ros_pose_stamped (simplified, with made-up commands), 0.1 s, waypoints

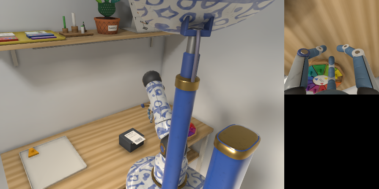R 518 -326 71, 11 3 -99, 50 -86 3, 32, tips 0 -24 146, 21 12 147, -21 12 147. Base. Camera -321 522 856, 67 -59 -44, -64 -77 5
pose: {position: {x: 0.5180, y: -0.3260, z: 0.0709}, orientation: {x: -0.964, y: -0.261, z: -0.058, w: 0.001}}
gripper: {position: 0.0321}
thumb: {thumb_x: 0.0000, thumb_y: -0.0240, thumb_z: 0.1464}
index: {index_x: 0.0208, index_y: 0.0122, index_z: 0.1466}
middle: {middle_x: -0.0208, middle_y: 0.0119, middle_z: 0.1471}
base: {forward: 0.0000, left: 0.0000, turn_left: 0.000}

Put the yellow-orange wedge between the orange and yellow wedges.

pose: {position: {x: 0.5451, y: -0.2664, z: 0.0717}, orientation: {x: -0.964, y: -0.262, z: -0.049, w: 0.002}}
gripper: {position: 0.0322}
thumb: {thumb_x: 0.0000, thumb_y: -0.0238, thumb_z: 0.1463}
index: {index_x: 0.0209, index_y: 0.0123, index_z: 0.1466}
middle: {middle_x: -0.0210, middle_y: 0.0118, middle_z: 0.1470}
base: {forward: -0.0001, left: -0.0009, turn_left: 0.000}
